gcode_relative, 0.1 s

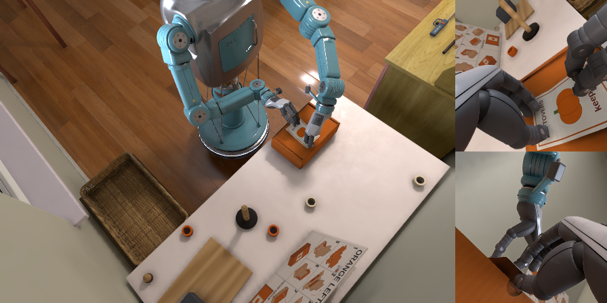R 515 -76 902, 87 -19 -46, 47 -1 88, 17, tips 16 30 124, 22 63 126, 5 60 125. L 606 -77 892, 7 3 -100, -29 96 1, 23, tips 15 -27 124, 21 -65 125, 4 -66 125. Base. Camera 873 -633 2021, -37 23 -90, 69 71 -11

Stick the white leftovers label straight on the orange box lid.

T1 G91 G1 X0.0 Y0.0 Z0.0 A0.0 B0.0 C0.0 S21.2
T2 G91 G1 X0.0 Y0.0 Z0.0 A0.0 B0.0 C0.0 S25.6
